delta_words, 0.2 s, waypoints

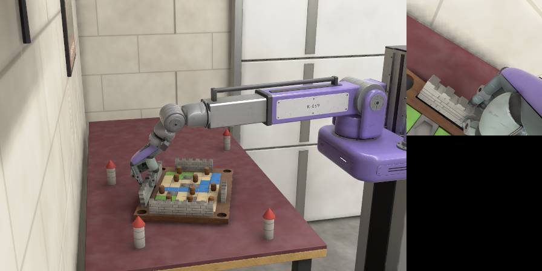R -178 609 1365, 13 99 4, -99 12 11, 9, tips 14 36 122, 24 59 122, 6 59 122, -8 28 65, -17 31 57. Base. Camera 672, 0 32 95, 100 1 0

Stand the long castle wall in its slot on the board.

R right 6 down 2 near 4 ccw 3 tipleft 6 close 9t503519492i498492497m499489495r500500499l500500501
